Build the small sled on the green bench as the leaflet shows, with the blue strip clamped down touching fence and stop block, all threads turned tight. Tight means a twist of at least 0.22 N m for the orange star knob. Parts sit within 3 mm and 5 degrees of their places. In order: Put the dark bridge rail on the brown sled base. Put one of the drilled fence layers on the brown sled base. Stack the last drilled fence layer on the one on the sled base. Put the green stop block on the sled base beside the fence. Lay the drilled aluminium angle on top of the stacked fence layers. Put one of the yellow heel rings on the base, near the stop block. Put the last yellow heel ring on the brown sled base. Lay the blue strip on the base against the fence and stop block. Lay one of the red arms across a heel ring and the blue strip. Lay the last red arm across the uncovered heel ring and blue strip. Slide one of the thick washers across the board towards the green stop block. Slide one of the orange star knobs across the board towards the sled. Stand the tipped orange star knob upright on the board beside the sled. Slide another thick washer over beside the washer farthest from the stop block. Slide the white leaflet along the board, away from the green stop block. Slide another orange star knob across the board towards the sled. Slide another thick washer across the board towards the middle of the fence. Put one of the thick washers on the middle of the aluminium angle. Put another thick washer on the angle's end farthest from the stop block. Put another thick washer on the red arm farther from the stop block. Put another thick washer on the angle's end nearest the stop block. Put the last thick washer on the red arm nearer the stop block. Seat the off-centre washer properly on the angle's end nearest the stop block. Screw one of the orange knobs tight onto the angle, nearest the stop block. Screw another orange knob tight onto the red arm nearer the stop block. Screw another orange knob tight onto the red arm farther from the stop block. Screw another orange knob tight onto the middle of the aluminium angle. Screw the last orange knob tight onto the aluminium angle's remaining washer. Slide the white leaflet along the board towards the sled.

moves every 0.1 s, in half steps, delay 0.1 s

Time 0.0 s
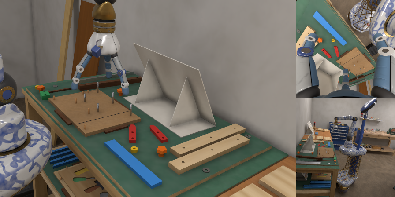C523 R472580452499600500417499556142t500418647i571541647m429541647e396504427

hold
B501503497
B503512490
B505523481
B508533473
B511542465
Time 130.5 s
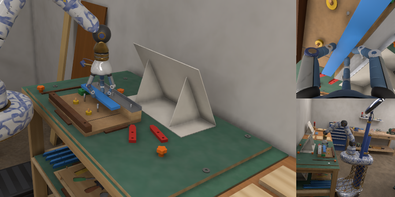C523 R458627546500600499580500561039t500465647i518516643m482516644e394517534

R499508503491498505500
R499510503
R498510501496500501500
R500508500
R500508500
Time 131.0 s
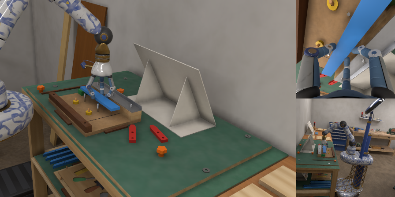C523 R458630547497600494579506561039t500465647i518516643m482516644e395519537

R500510500
R500510500
R500510500
R499510498
R499510498
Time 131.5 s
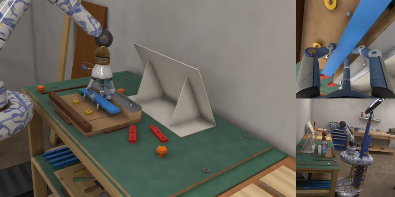C523 R458633547497600494579506561039t500465647i518516643m482516644e397520538

R500510500
R500510500
R500510500
R500510500
R498510501
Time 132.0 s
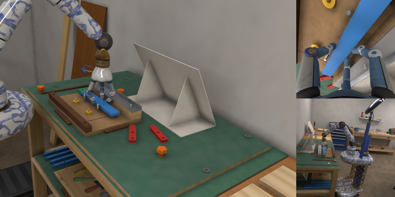C523 R458636547497600494579506561039t500465647i518516643m482516644e398521539

R498510501
R500508500
R500508500
R500510500
R499510498
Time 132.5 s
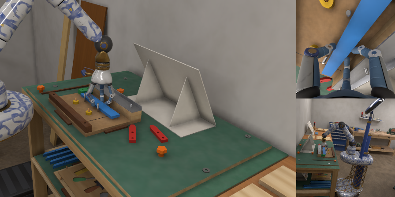C523 R458638547497600494579506561039t500465647i518516643m482516644e399522539

R500508500
hold
hold
R499502503
R497502503
R498502505
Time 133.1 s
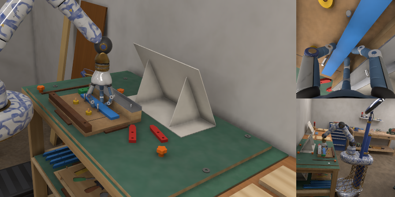C523 R458639547497600494579506561039t500465647i517515643m482515644e400523540

R498502505
hold
Rt500511497i497495499m504494498
Rt500504499i499498499m501498499
Rt500499500i501500500m499500500
Rt500499500i501500500m499500500
Rt500498500i502501500m498501500
Rt500498500i503501500m497501500
Rt500495500i509504501m491504501
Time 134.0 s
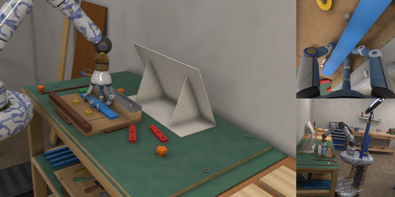C523 R457640547497600494579506561042t500462647i518516643m481516644e399523540

Rt500494500i517506503m484506502
Rt500496499i519506503m482506502
Rt500500499i520506503m483506502
Rt500502500i518506503m487505501
Rt500502500i516506503
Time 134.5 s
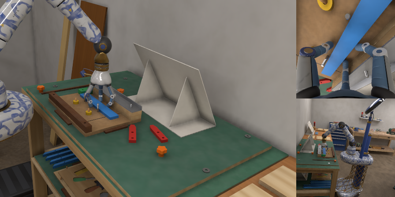C523 R457639547497600494579506561064t500457646i531519644m464520646e399523540

Ri514506503m495504501
Rm498503501
Rm500503500
R499504503i511506502m503502500
R499488503i510506502m504502500
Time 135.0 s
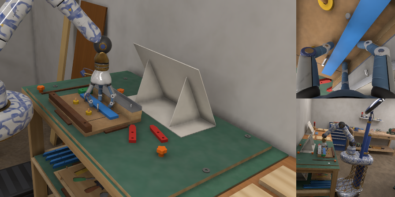C523 R457639547497600495579505561072t500459646i538520646m457522647e399522539

R493472498t500503500i503503502m502502500
R472472481504500499500t500505500i491497500m507498500
R448482462508500497500i491497499m511494500
R444494459507500495500t500505500i490495499
R454506468505500496500t500504500m505497499
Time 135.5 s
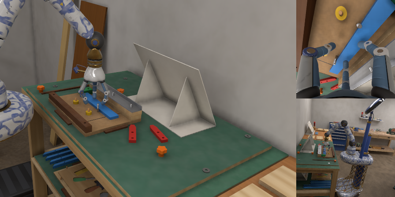C523 R450634542499600498579502561063t500463646i537521647m466520647e393516534

R474520482i495497499m503498499
R491528493i495497499
R499522498t500502499m503496499
Rt500506498i492496498m507493498
Rt500510497i488493496m511491496
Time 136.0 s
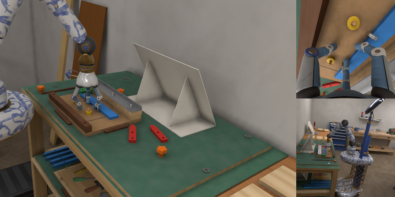C523 R445638539501600500579500561050t500467646i530517646m474518646e392514530

Ri490494497m508492497
Rt500495502i504502502m492502503
R502500506m489505504
R505498509
R507500508m493504501
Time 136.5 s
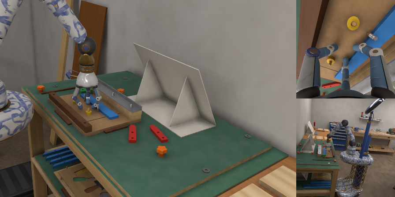C523 R445639539500600500579500561045t500468646i527515646m475515646e392515531

R505500509
R506500511m499501500
R506500511
R506500511m501500500
R506500511e500504513
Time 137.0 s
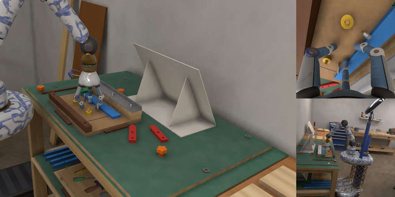C523 R447639542500600500579500561051t500467647i528516647m470517647e393515532

R505500509m501500500
R503500509
R505498509
R506498511
R506500511
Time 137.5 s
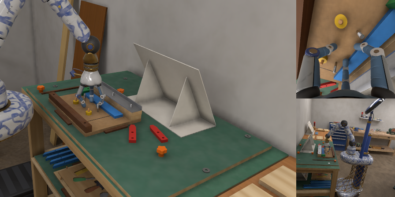C523 R448638545500600500579500561050t500467647i529516647m471517647e393516534

R505500509
R505500509
R503500509
R499498504
R500500500i501502500
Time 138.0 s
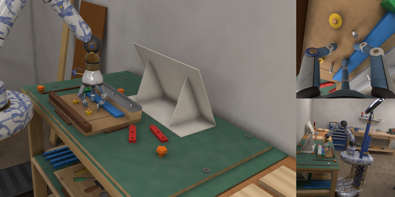C523 R449638547500600500579500561049t500467647i528515646m471515647e394517536

R500500500m501502500
Ri501502500
Rm500502500
Ri501503501
Rm500503500
Rt500499500i502503501
R501480502i502504500m499504500
R503454501
R511432490500502500500
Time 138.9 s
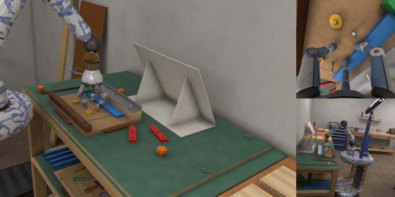C523 R449637547500600500579500561051t500466647i529517647m471517646e393516535

R525424474500508500500i501500500m499500500
R546444451500518500500i500498500m500498500
R563476432498524501500i499498500
R574498422498528501500
R577504419500528500500
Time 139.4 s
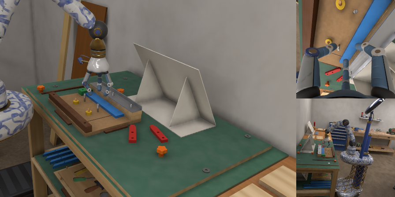C523 R458622538500600500586500552053t500466647i530518647m470518646e392514529

R576506417500528500500
R576506417500528500500
R575504419499528498500
R575504419499528498500e561542486
R573504420499528498500e561546482
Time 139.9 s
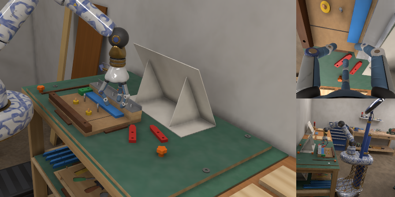C523 R479624516499600500596501528052t500466647i529517647m471517646e409522526

R574504422499526498500e561548474
R561504435499522498500e550542473
R543504454501516497500e535532479
R523502477501508497500e517516487
R507500491499504498500
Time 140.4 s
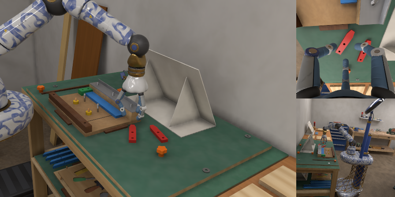C523 R496625498499600500600501507052t500466647i529517647m471517646e423534520

hold
hold
hold
R500522500
R498548501
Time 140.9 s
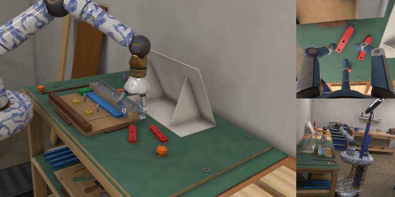C523 R497625497500600500600500505052t500466647i529517647m471517646e424535520

R498562501
R498562501
R497554499
R500544500
R500524500
